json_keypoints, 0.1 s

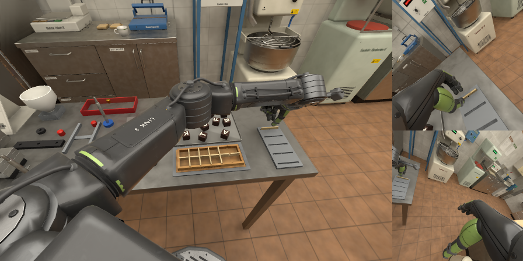R 391 -414 347, 0 0 -100, 100 0 0, 96, tips 15 -12 123, 21 106 124, 4 106 125, -13 107 122, -28 104 102. L 628 -25 62, -1 -1 -100, -87 -49 1, 13, tips 15 -33 125, 24 -61 125, 7 -61 125, -10 -40 66, -21 -39 60. Base. Head 27 47. Camera 95 32 484, 61 31 -73, 45 -89 0
{"right": {"points": [391.8, -414.2, 467.3, 333.4, -413.8, 347.4, 449.4, -413.9, 347.1], "thumb": [14.9, -12.0, 123.1], "index": [21.1, 105.6, 124.2], "middle": [3.9, 106.3, 125.3], "ring": [-12.5, 106.7, 121.6], "little": [-28.2, 104.4, 102.2]}, "left": {"points": [628.8, -23.8, 182.4, 613.4, -32.6, 62.6, 642.5, -16.4, 62.3], "thumb": [14.6, -32.6, 124.7], "index": [23.6, -60.9, 125.4], "middle": [6.8, -60.8, 125.2], "ring": [-9.6, -39.9, 66.2], "little": [-21.1, -38.8, 59.8]}, "base": [0.0, 0.0, 0.000], "head": [0.463, 0.812]}

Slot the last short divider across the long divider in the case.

{"right": {"points": [391.3, -413.0, 468.1, 333.2, -412.9, 348.2, 449.2, -412.9, 348.0]}, "left": {"points": [634.3, -27.1, 171.8, 620.2, -36.2, 51.8, 648.8, -18.4, 51.8], "thumb": [14.5, -32.7, 124.7], "middle": [6.8, -61.3, 125.2], "ring": [-9.7, -40.2, 65.6], "little": [-20.8, -38.8, 59.8]}}
